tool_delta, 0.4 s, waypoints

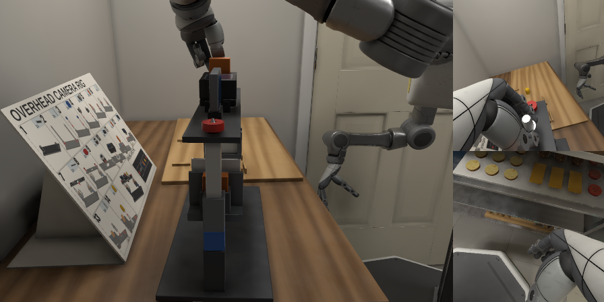R 426 621 1201, 52 78 -35, -81 58 9, 104, tips 9 -10 133, 25 112 135, 7 113 135, -11 113 131. L -9 93 708, 33 94 10, 22 3 -98, 13, tips 16 -33 134, 25 -61 135, 6 -63 135, -11 -47 60. Base. Camera 1177, 0 33 94, 100 0 0

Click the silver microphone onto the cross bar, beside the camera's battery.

R500500500t500500500i500500500r500500500 L500500497500500500502t500501500i500499500m500499500r500500500 B500500500
